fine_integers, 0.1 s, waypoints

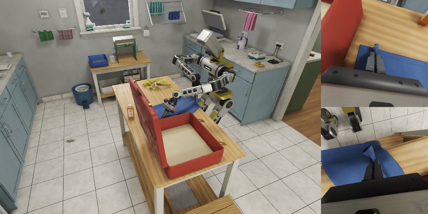R 308 151 896, 1 20 -98, 2 98 20, 4. L 682 260 893, 64 12 -76, 8 -99 -9, 4. Base. Camera 1186 1378 1818, -33 -76 -56, -92 40 -1
30850,15139,89562,368,31184,3229,364,68157,25982,89348,-28461,-640,-10322,381,0,0,0

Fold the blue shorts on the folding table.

30871,15775,88905,372,31197,3217,1364,68443,26441,88567,-28198,-477,-10239,1180,0,-1,3
